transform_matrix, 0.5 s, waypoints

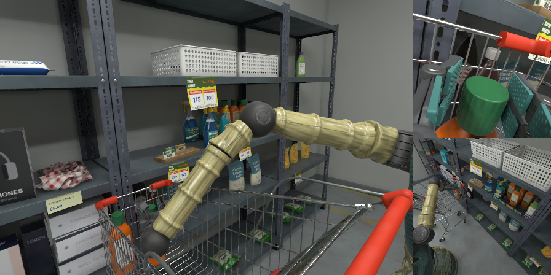R 937 -450 268, 9 -99 -6, -100 -9 0, 55. Base. Camera 882 398 709, -20 -96 -21, -98 21 -4
matrix: 0.009 -0.996 0.087 0.937 -0.056 -0.087 -0.995 -0.450 0.998 0.004 -0.057 0.268; gripper: 0.055
base: 0.000 0.000 0.000

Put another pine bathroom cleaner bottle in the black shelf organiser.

matrix: 0.009 -0.996 0.088 0.937 -0.051 -0.089 -0.995 -0.454 0.999 0.004 -0.052 0.267; gripper: 0.015
